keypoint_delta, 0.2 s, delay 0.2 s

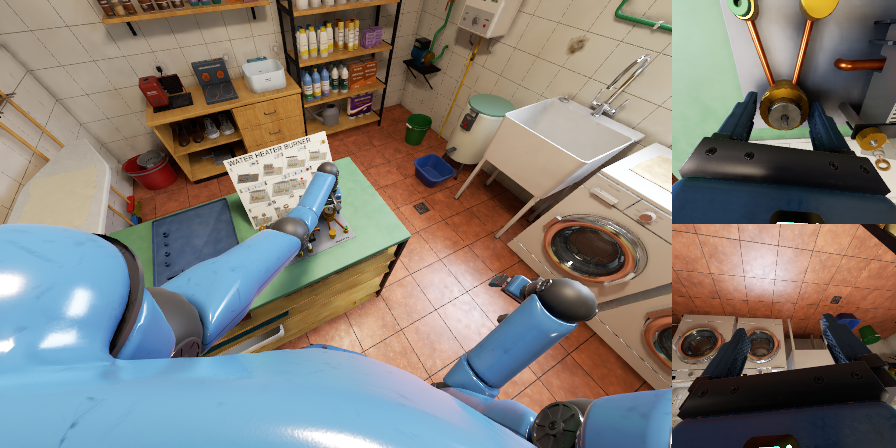R 480 611 185, 30 90 30, -70 -1 71, 94. L -30 770 596, -1 100 0, -97 -1 -23, 67. Base. Camera 1687, 0 82 57, 100 0 0

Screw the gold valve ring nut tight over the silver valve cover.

R500500500 L499500500505499486496499513 B500500500
